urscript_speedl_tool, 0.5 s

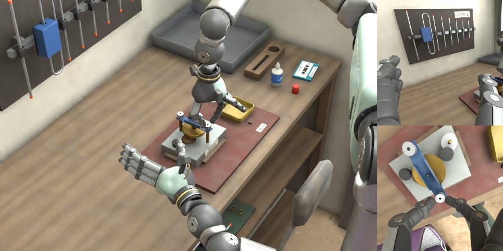R 39 1124 1322, -1 100 0, 85 1 52, 15, tips 0 -17 145, 23 103 129, 0 16 147, -23 103 129. L -97 1025 1099, -51 -14 85, 81 24 53, 126, tips 0 76 145, 23 -74 147, 0 -74 147, -23 -74 147. Base. Camera 1249, -1 65 76, 100 1 0

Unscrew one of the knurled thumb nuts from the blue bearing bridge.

speedl(in_tool([-0.001, 0.001, 0.000, 0.00, -0.01, 2.26]), a=5) # right
rq_move(225) # right
set_thumb([0.000, 0.000, 0.000]) # right
set_index([0.000, 0.000, 0.000]) # right
set_middle([0.000, 0.000, 0.000]) # right
set_ring([0.000, 0.000, 0.000]) # right
speedl(in_tool([0.000, 0.000, 0.000, 0.00, 0.00, 0.00]), a=5) # left
rq_move(0) # left
set_thumb([0.000, 0.000, 0.000]) # left
set_index([0.000, 0.000, 0.000]) # left
set_middle([0.000, 0.000, 0.000]) # left
set_ring([0.000, 0.000, 0.000]) # left
set_base([0.000, 0.000, 0.000])
